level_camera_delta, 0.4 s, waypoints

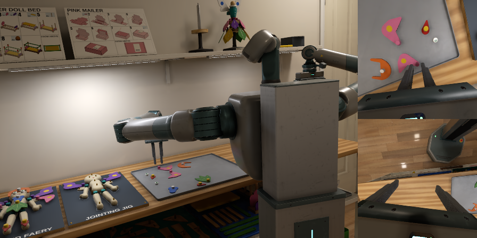R 648 245 1493, 0 100 0, -98 0 -19, 128. L -157 527 1612, 0 100 0, -98 0 -18, 26. Base. Camera 1356, -1 18 98, 100 8 0

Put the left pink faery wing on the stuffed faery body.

R500500500 L500528499 B500500500
